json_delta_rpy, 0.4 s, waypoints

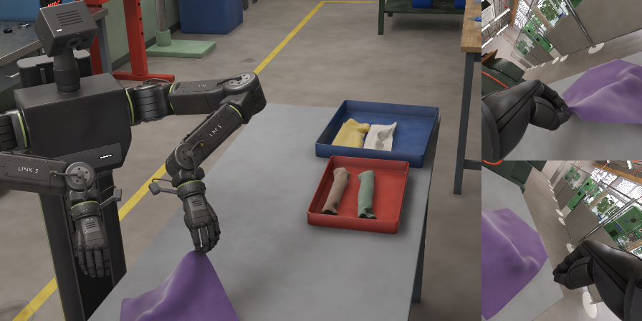R 569 -84 953, 14 -2 -99, 98 -11 14, 0, tips 11 35 104, 18 41 105, 4 43 105, -11 42 102, -23 44 92. L 592 126 950, 14 -1 -99, -98 11 -14, 0, tips 14 -37 102, 18 -49 105, 4 -47 104, -11 -43 102, -24 -45 92. Base. Camera 1785 -311 1757, -82 38 -43, 44 90 -5

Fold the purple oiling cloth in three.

{"right": {"position": {"x": -8.0, "y": 11.8, "z": -24.5}, "rotation": {"roll": 0.0, "pitch": 0.7, "yaw": -2.5}, "grip": 0.14, "thumb": {"thumb_x": 0.9, "thumb_y": -11.2, "thumb_z": 0.0}, "index": {"index_x": 1.1, "index_y": 12.5, "index_z": 0.2}, "middle": {"middle_x": 0.0, "middle_y": 9.3, "middle_z": 0.0}, "ring": {"ring_x": 0.0, "ring_y": 8.0, "ring_z": -0.1}, "little": {"little_x": 0.0, "little_y": 9.0, "little_z": 0.0}}, "left": {"position": {"x": 0.0, "y": 0.1, "z": 0.0}, "thumb": {"thumb_x": 0.9, "thumb_y": -8.0, "thumb_z": -3.1}, "index": {"index_x": -0.1, "index_y": 6.8, "index_z": -3.4}, "middle": {"middle_x": 0.2, "middle_y": 1.8, "middle_z": -1.1}, "ring": {"ring_x": 0.0, "ring_y": 0.1, "ring_z": 0.0}, "little": {"little_x": 0.1, "little_y": 0.0, "little_z": 0.0}}}
